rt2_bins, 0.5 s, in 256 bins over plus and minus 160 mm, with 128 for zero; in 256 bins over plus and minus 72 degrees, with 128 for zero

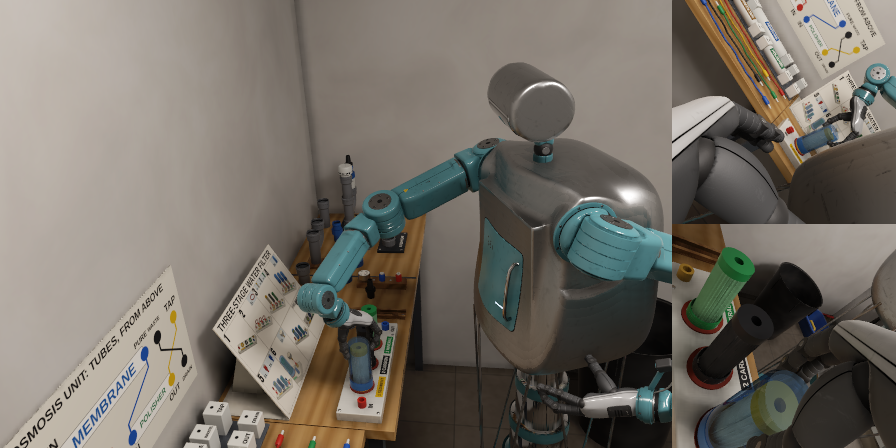R 436 -87 141, 0 1 -100, -92 -39 -1, 51, tips 15 13 124, 24 79 125, 6 79 125. L 63 203 218, 24 -97 3, -91 -22 34, 96, tips 15 12 123, 21 -106 124, 4 -106 125. Base. Camera 588 1044 1017, -10 -90 -42, -98 15 -9

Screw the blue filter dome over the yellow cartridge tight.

0 128 129 128 128 128 61 159 128 130 128 128 126 128 128 125 128 128 128 128 128 128 128 0 128 128 128 128 128 128 128 128 128 128 128 128
